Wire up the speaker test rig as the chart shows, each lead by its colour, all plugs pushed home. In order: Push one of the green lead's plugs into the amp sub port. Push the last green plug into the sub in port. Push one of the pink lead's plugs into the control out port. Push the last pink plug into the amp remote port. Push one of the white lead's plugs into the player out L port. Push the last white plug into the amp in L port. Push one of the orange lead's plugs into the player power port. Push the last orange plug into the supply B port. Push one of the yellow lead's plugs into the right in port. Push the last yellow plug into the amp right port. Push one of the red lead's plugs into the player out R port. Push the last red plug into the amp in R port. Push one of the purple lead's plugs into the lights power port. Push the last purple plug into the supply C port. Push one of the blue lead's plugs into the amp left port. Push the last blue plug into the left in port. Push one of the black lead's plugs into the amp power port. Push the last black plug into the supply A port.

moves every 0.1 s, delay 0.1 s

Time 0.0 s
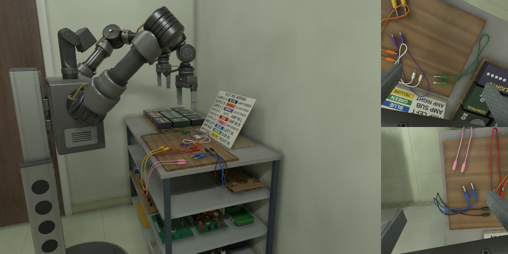C514 R500545537500600500449500586110e485472476 L465537646500600500449500586110e400468637

hold
B500500502
B500500508
B500500517
B500500526
R499500502 L499500502 B500500534
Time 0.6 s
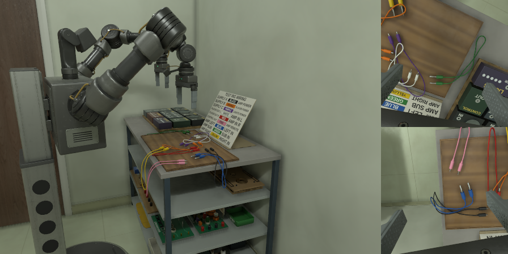C514 R500545541500600500446500584110e487472479 L461537648500600500446500584110e398468638

B500500542
L499500501 B500500549
B500500555
R500499501 L499500500 B500500562
B500500567
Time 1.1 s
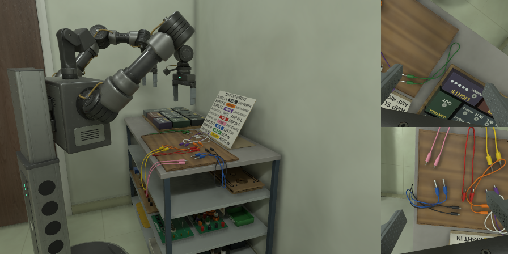C514 R496545565500600500432500573110e494472499 L438537663500600500432500573110e379468641

L498500501 B500500572
R499500500 B500500576
B500500579
B500500582
B500500583
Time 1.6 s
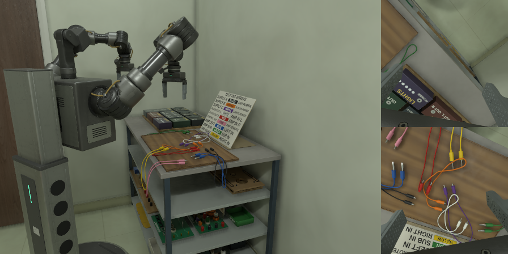C514 R482545599500600500414500552110e497472534 L398537677500600500414500552110e349468640

B500500584
B500500583
B500500581
B500500580
B500500577
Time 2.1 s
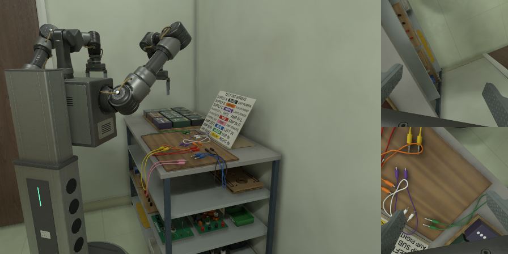C514 R455545630500600500403500523110e490471574 L352537680500600500403500523110e316468629

B500500574
B500500568
B500500563
B500500557
B500500550
